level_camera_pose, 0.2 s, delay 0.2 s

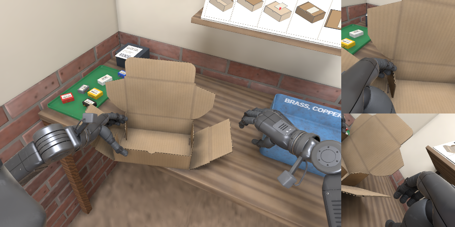R 244 485 458, -17 81 56, -56 -55 62, 40, tips 15 19 124, 21 75 125, 4 74 126, -13 75 122, -28 77 109. L -117 548 492, 71 69 16, 16 7 -98, 96, tips 15 18 120, 22 -111 121, 4 -112 122, -12 -113 118, -28 -110 98. Base. Camera 614, 3 68 74, 100 -4 0
R561621364483581556444445562040t500500500i500500500m500500500r500500500l500500500 L471637373571569516516507402096t500500500i500500500m500500500r500500500l500500500 B500500500

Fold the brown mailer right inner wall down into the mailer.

R560622365483581556444445562040i500500499 L471639373571569514516503401096t500500501i482505499m511500499
